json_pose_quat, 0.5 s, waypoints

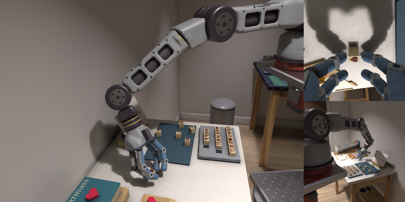R 804 349 33, -37 32 -87, -65 -76 0, 27, tips 18 -21 146, 18 22 147, -18 20 146, -18 -20 146. Base. Camera 800 862 491, 0 -92 -40, -100 3 -6
{"arm": {"position": [0.804, 0.349, 0.033], "rotation": [0.090, -0.907, 0.335, 0.239], "gripper": 0.027, "thumb": [0.018, -0.021, 0.146], "index": [0.018, 0.022, 0.147], "middle": [-0.018, 0.020, 0.146], "ring": [-0.018, -0.020, 0.146]}, "base": [0.000, 0.000, 0.000]}

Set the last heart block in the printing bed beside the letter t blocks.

{"arm": {"position": [0.804, 0.349, 0.031], "rotation": [0.089, -0.906, 0.335, 0.243], "gripper": 0.018, "thumb": [0.018, -0.017, 0.146], "index": [0.018, 0.016, 0.147], "middle": [-0.018, 0.016, 0.146], "ring": [-0.018, -0.016, 0.146]}}
